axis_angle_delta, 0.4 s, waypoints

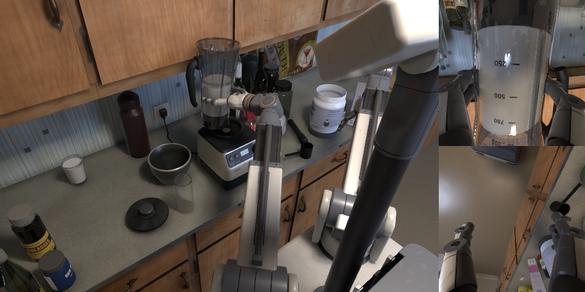R 291 -554 234, 0 0 -100, 95 31 0, 126, tips 0 -75 146, 12 74 147, -12 74 147. L 655 -165 365, 97 17 -19, -15 98 9, 101, tips 0 59 146, 12 -58 147, -12 -59 147. Camera -188 416 944, 64 -45 -62, -58 -81 -2

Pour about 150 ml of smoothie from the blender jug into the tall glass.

right position: -0.1 0.0 0.0; rotation: -0.13 -0.99 -0.04 0.1
left position: 2.0 6.8 0.3; rotation: 0.81 -0.11 -0.58 15.5; gripper: 8.6; thumb: 0.0 -2.8 0.0; index: 0.0 2.3 0.1; middle: 0.0 2.3 0.1
